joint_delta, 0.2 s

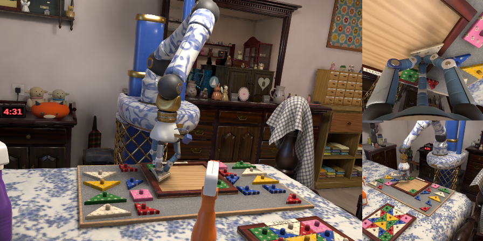R joints -17 51 -37 110 51 37 41, 489 -94 53, 0 -1 -100, -6 -100 1, 7, tips 0 -12 146, 10 5 146, -10 5 146. Torso joints 470. Base. Camera 1343 -388 388, -91 36 -20, 35 93 10

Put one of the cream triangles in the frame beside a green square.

R504506506499506494498493t500505498i493496496m508494495 B500500500
